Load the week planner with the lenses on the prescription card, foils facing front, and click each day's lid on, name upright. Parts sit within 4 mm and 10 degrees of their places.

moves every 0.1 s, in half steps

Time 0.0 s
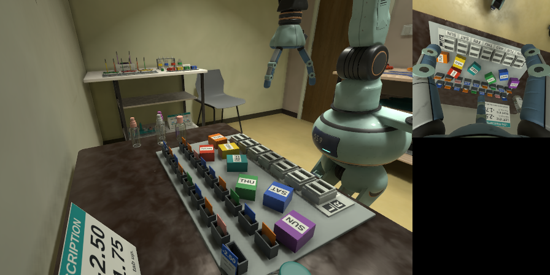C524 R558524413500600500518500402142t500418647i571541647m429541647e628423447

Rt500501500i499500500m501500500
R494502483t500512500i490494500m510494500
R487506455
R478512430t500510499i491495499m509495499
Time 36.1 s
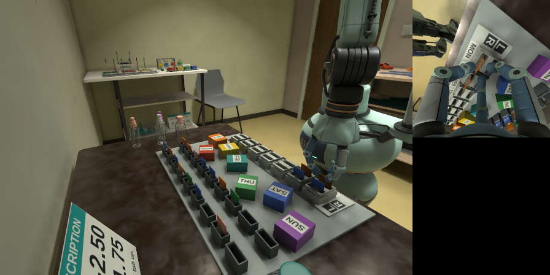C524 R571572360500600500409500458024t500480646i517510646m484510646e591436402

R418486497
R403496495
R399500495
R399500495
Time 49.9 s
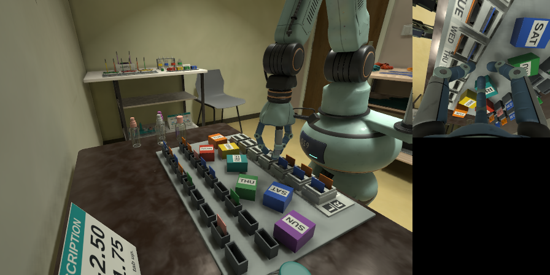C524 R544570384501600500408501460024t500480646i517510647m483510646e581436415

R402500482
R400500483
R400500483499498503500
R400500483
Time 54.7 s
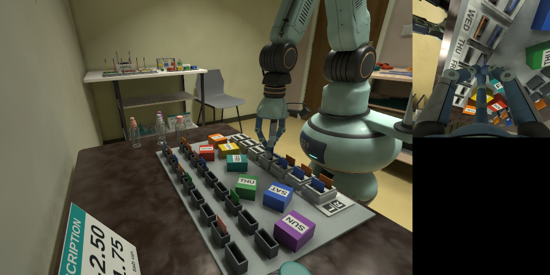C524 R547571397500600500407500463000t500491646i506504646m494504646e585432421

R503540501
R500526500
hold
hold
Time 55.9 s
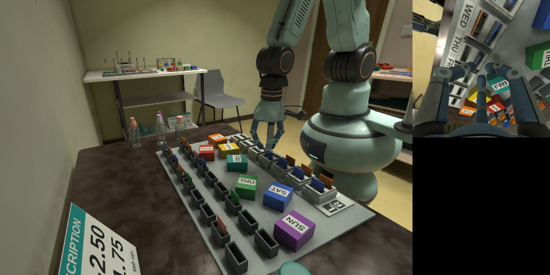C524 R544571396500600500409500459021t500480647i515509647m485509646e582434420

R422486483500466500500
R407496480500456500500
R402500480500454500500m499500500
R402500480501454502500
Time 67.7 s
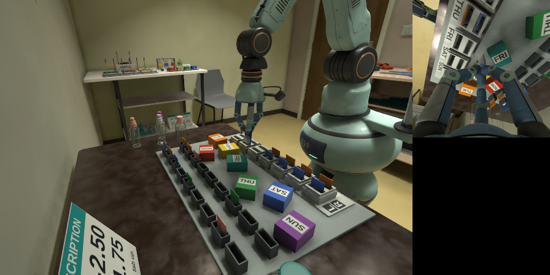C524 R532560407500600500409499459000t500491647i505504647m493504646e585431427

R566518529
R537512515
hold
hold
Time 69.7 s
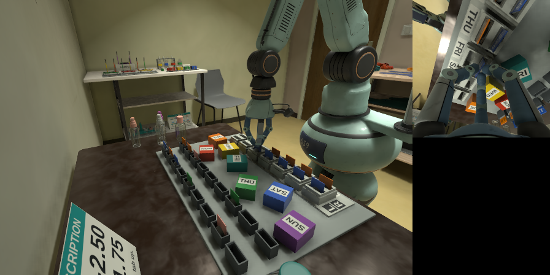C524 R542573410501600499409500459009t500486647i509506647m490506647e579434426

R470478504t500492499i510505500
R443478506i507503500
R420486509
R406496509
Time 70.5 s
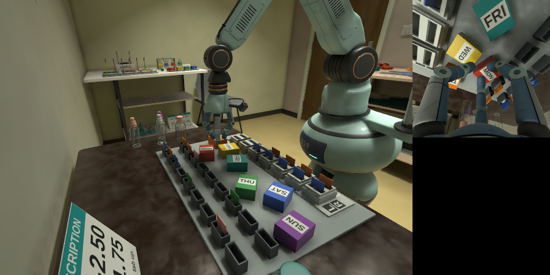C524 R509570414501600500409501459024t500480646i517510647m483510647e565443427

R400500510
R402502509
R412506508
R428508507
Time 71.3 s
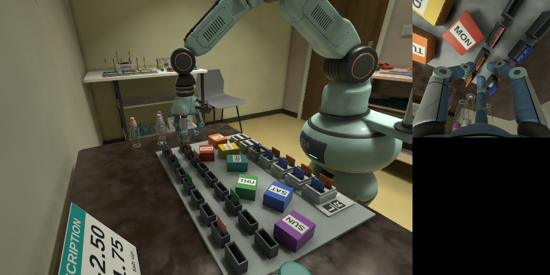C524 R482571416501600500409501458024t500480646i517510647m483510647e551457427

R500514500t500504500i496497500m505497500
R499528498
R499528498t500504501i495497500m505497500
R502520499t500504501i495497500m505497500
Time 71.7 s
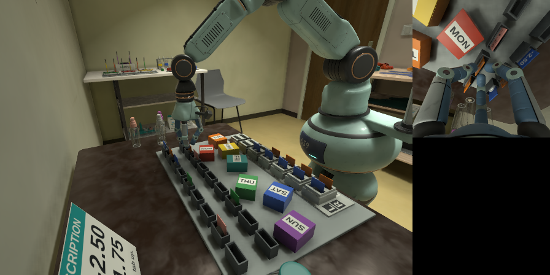C524 R482576416500600500409501458014t500484647i513507647m488507647e549459427

Rt500505500i495497500m505497500
R500502500t500506500i495497500m505497500
Rt500506500i495497500m505497500
Rt500504500i495497500m505497500
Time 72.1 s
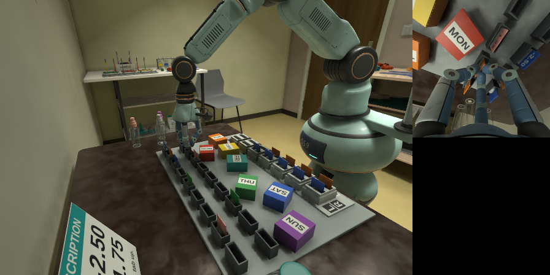C524 R482576416500600500409500459003t500489648i508505648m493505648e549459426

Rt500503498i497498498m503498498
Rt500506496i493495495m507495494
Rt500510494i489493492m512493491
Rt500511494i488493492m513492491
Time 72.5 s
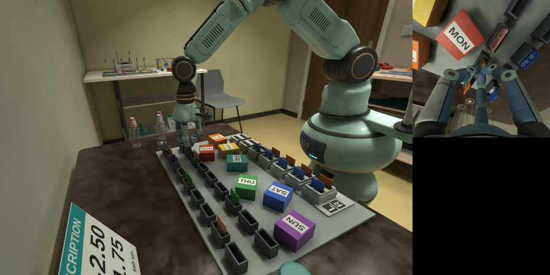C524 R482576416500600500409500459000t500490647i507504646m494504646e549459426

R500494500
R500462500t500510495i489493493m511492493
R507430501
R538422499
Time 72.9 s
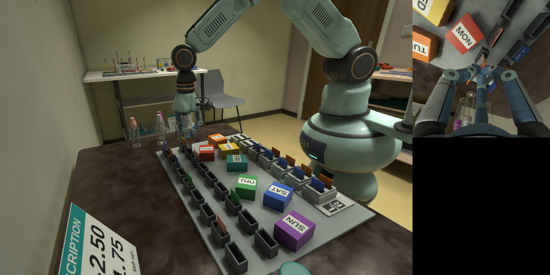C524 R484566416500600500409500459000t500491646i506504646m494504646e552455427

R568436497
R592462496
R605490494
R609500494
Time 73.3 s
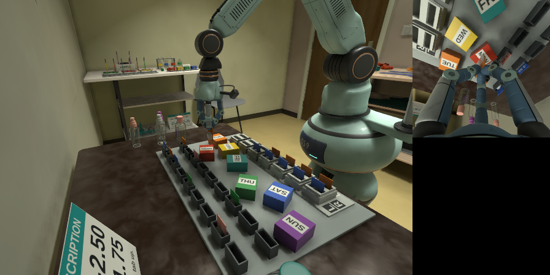C524 R504560415500600500409500458000t500491646i506504646m494504646e567441428

R609500494
R609500494
R610500496i488493492
R610500496
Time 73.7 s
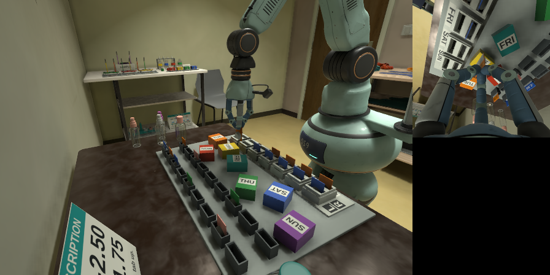C524 R529560414499600500409500459000t500491646i506504646m494504646e582432429

R607502495
R592510496499502498500
R572516497
R541512497
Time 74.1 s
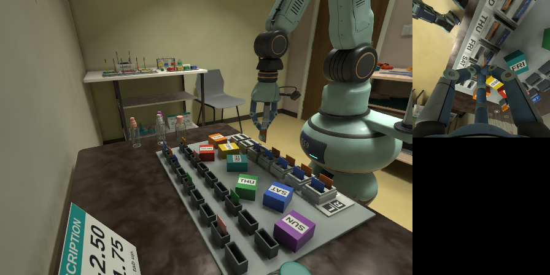C524 R547562414500600500409500459000t500491646i506504646m494504646e593428431

R513504500
hold
hold
R497518499500502500500
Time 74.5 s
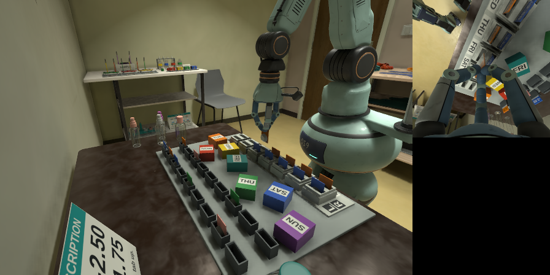C524 R548562414500600500409500459000t500491646i506504646m494504646e593427431

R497534499501504502500
R497536499
R500532500
R503536501
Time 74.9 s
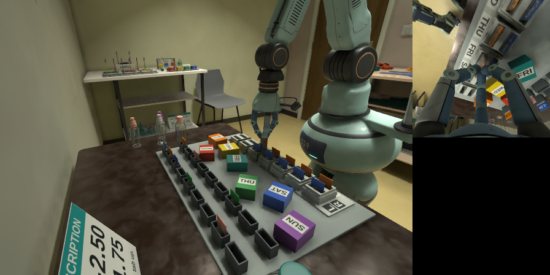C524 R547569414500600501408500461000t500491646i506504646m494504646e586430428

R503538501
R500526500
hold
hold
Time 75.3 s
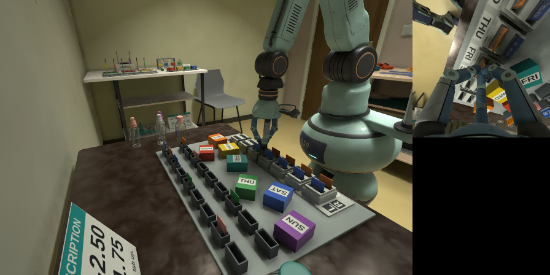C524 R548575414499600500408500461000t500491646i506504646m494504646e581433426

hold
R500500500t500507497i492495495m508493495
Rt500502499i497498498m503498498
Rt500499500i501501500m499501500
R500496500t500497500i503502500m497502500
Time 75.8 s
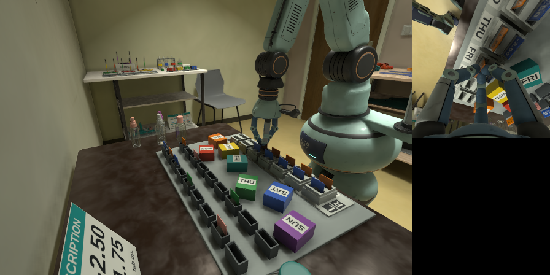C524 R548575414499600500408499461002t500490647i507504646m494504647e581433426

R500486500t500495500i504502500m496502500
R496480500t500490499i509504500m490505500
R470478493t500493500i508504500
R436480485
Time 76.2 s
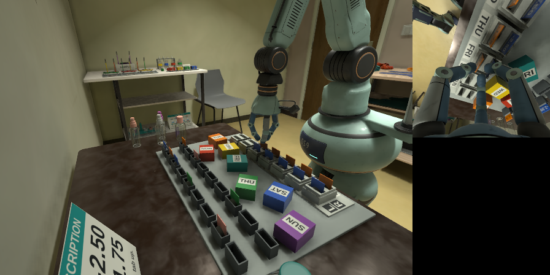C524 R545571413499600500408499461019t500480646i514508646m486508647e584432427

R411488478
R398498475502498499500
R396502476
R396500476500498500500
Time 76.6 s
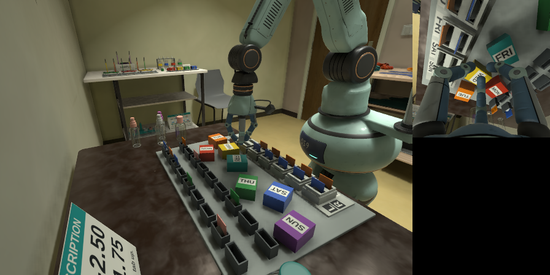C524 R524570408500600501408501460024t500480647i517510646m483510647e573438424

R395500474
R395500474
R395500474
R395500474498498501500
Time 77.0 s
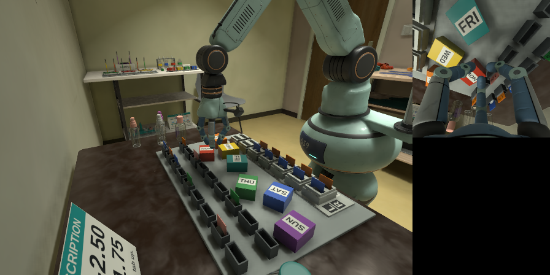C524 R501570402501600501409501459024t500480647i517510646m483510647e561448421

R396500476
R396500476
R406506478
R424508482
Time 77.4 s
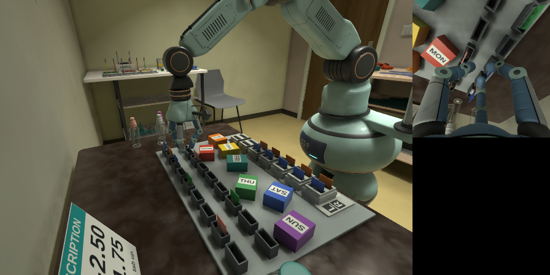C524 R479570397501600501409501459024t500480647i517510646m483510647e549462418

R454506489499498503500
hold
hold
hold
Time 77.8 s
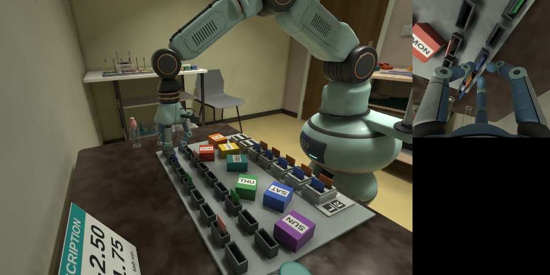C524 R473571395500600500409500458024t500480647i517510646m483510647e546467417

R500514500t500506500i497498501m505497500
R498528501
R498528501t500506500i496498500m505497500
R500520500t500506500i495497500m505497500
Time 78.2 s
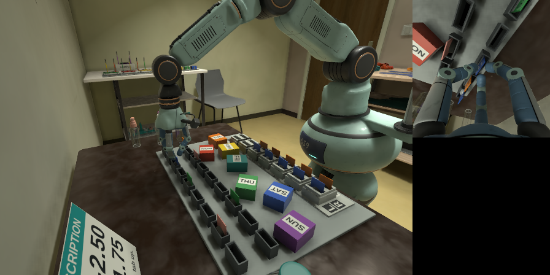C524 R473575395500600500409500458015t500486647i514508647m487508647e545469417

R500510500t500506500i495497500m505497500
Rt500506500i495497500m505497500
Rt500502499i495497499m505497499
Rt500500499i494496499m501499499
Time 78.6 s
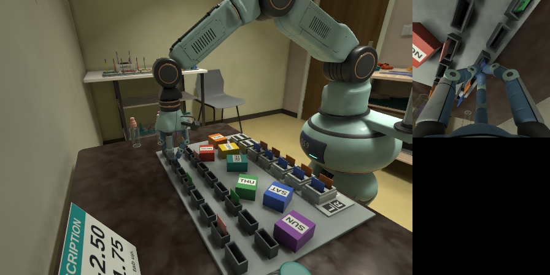C524 R473576395500600500409500458005t500490648i509506647m492505648e544470417

Rt500503499i498498499m502498499
Rt500508497i495497497m506496497
Rt500512495i492495494m511493494
Rt500512494i489492492m513491492
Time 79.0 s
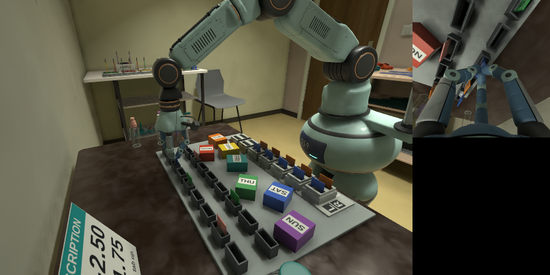C524 R473577395500600500409500458002t500491647i507505647m493505647e544470417

R500496500i488492492m513492492
R500466500
R504436500m512492492
R525424510
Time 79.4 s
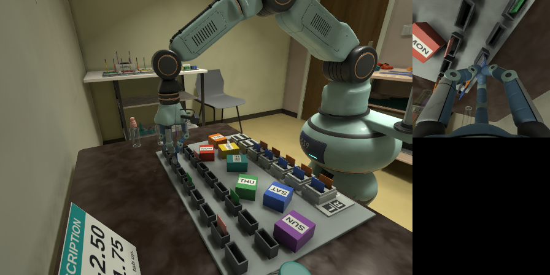C524 R473571395500600500409500458000t500492647i506505646m494505647e547466417

R547432523
R568458533
R584484538
R590498540
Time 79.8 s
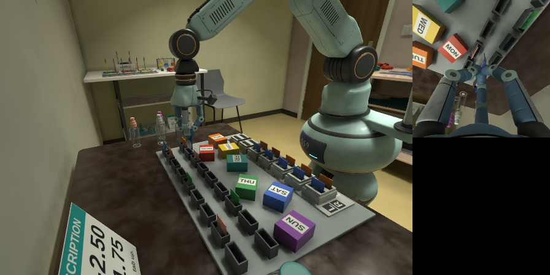C524 R487560402500600500409500458000t500492647i506505646m494505647e558450422

R590500542501502497500
R590500542
R590500542
R590500540
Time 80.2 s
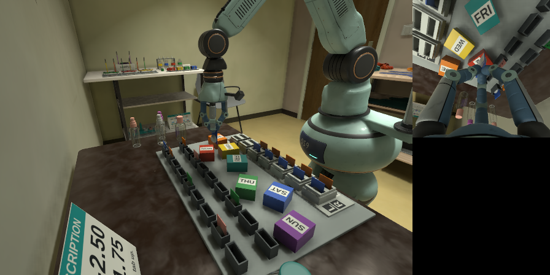C524 R505560410500600500409500459000t500492647i506505646m494505647e570439427

R590500542
R590500542
R587500539
R575508534
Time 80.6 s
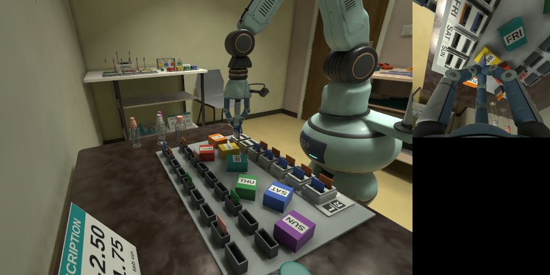C524 R527560421500600500409500459000t500492647i506505646m494505647e583432431

R558516527
R532514515
hold
hold
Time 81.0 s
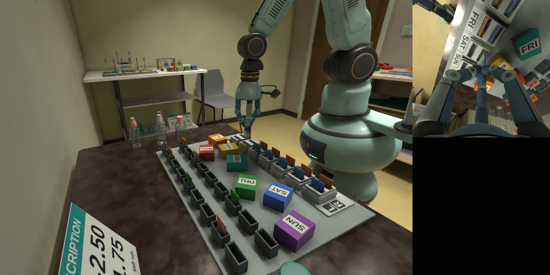C524 R535562425500600500409500459000t500492647i506505646m494505647e586430433

hold
R499516498500502500500
R499532498500504500500
R499534498
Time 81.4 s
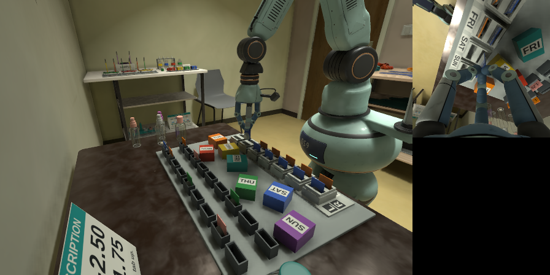C524 R535565424501600500409501460000t500492647i506505646m494505647e583431432

R502532499
R503536501
R501540502
R500526500
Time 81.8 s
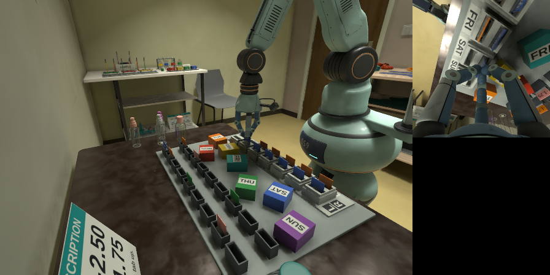C524 R535574424501600500408501460000t500492647i506505646m494505647e576435431

R500508500m511491492
hold
hold
R500500500t500508496i491494495m508493495
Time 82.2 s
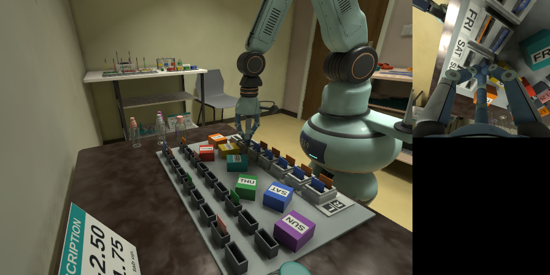C524 R535575424501600500408501460000t500492647i506505646m494505646e575436431

R500502500t500503498i497498498m503498498
R500500500t500499500i501501500m499501500
R502494499t500497500i503502500m497502500
R500486500t500495500i504502500m496502500
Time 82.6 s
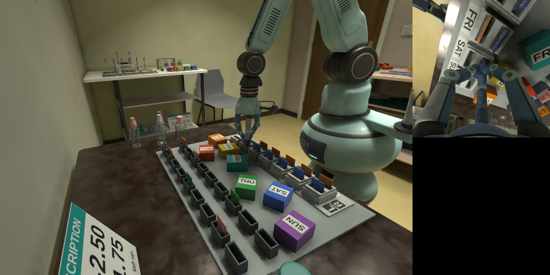C524 R535574424501600500408501460004t500489647i508506647m493506647e576435431

R496482500t500489499i509504500m490504500
R472480494t500492499
R442480487
R421488481t500499500
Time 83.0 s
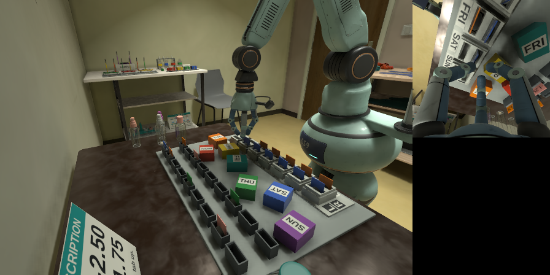C524 R531571423501600500408501460021t500480646i515509646m485509647e576435431

R409496479
R404500479501498502500
R402500480
R402500480
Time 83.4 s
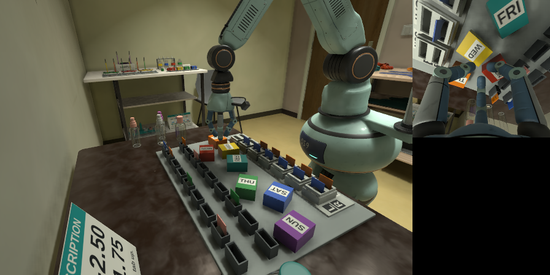C524 R511570419501600501409501459024t500480646i517510647m483510647e565443428

R402500480
R402500480498498501500
R404502479
R404502479
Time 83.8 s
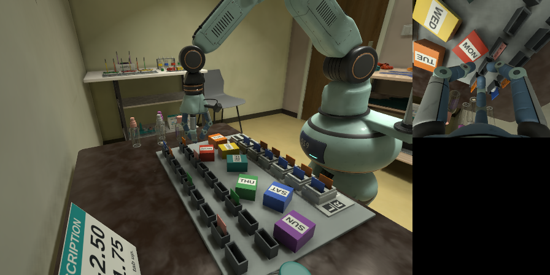C524 R489569414501600500409501459024t500480646i517510647m483510647e554454426

R406500478
R414504480
R428508485
R458506492
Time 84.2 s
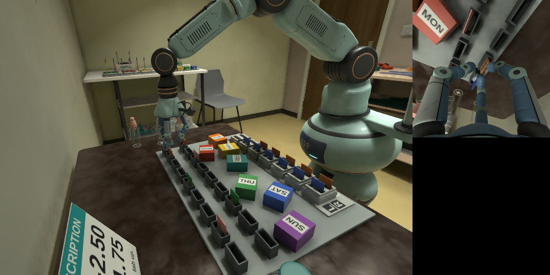C524 R468571409501600500409501459024t500480646i517510647m483510647e543468423

hold
hold
hold
R498514501t500505500i496497500m505497500
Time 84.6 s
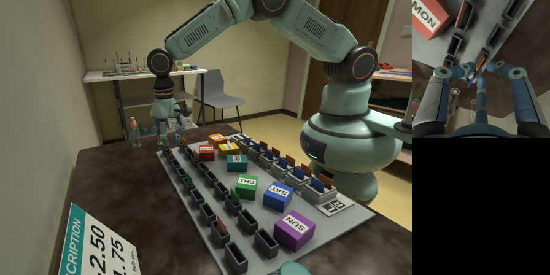C524 R467571409501600500409501459024t500480646i517510647m483510647e543469423

R498528501
R500530500t500505500i496497500m505497500
R500520500t500505500i495497500m505497500
R500510500t500505500i495497500m505497500
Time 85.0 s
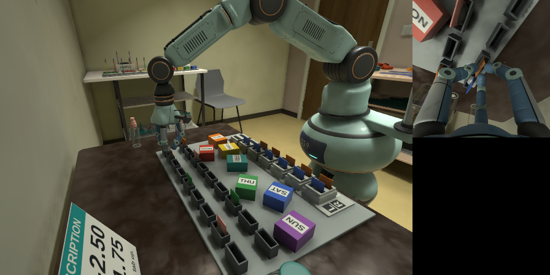C524 R467576409501600500409501459013t500485646i513507647m488507647e541472423

Rt500505500i495497500m505497500
Rt500505500i495497499m505497499
Rt500499500m505497499
Rt500503498i495497497m505496497
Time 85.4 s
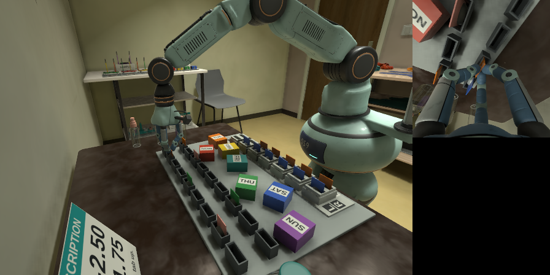C524 R467577409500600500409500459003t500489647i508505647m493505647e541472423

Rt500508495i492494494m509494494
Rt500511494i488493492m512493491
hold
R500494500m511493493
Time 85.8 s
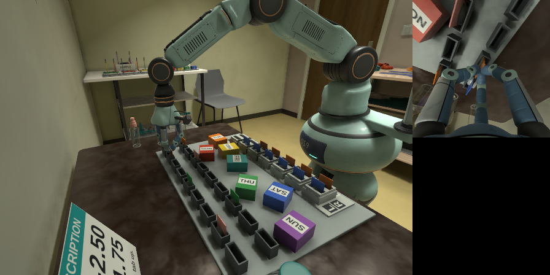C524 R467577409500600500409500459000t500490646i507504646m495504646e541472423

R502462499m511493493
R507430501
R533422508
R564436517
